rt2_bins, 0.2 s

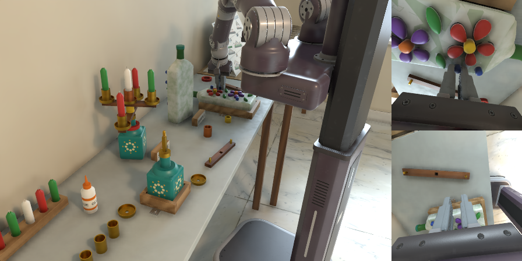R 373 -340 181, 1 0 -100, -98 -17 -1, 19. L 436 -198 77, 7 -25 -97, 97 25 0, 12. Base. Camera -341 1036 659, 52 -70 -49, -80 -60 2

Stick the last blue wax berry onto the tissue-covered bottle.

0 128 128 128 128 128 128 205 128 128 128 128 128 128 182 128 128 128
